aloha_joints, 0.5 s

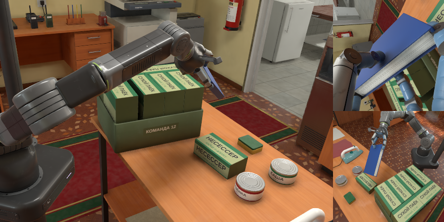R joints 38 55 104 88 141 -49 23, 523 348 414, 25 79 -57, -76 -21 -62, 17, tips 0 -18 145, 76 0 147, 0 15 145, -76 0 147. Camera 618 -671 796, -17 86 -48, 97 22 6
[0.660, 0.959, 1.807, 1.531, 2.463, -0.852, 0.394, 0.11, 0.000, -0.018, 0.145, 0.076, 0.000, 0.147, 0.000, 0.015, 0.145, -0.076, 0.000, 0.147]

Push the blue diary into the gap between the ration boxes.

[0.411, 0.668, 1.867, 1.287, 2.523, -1.389, 1.143, 0.02, 0.000, 0.008, 0.129, 0.023, 0.001, 0.145, -0.001, -0.023, 0.115, -0.022, 0.001, 0.144]
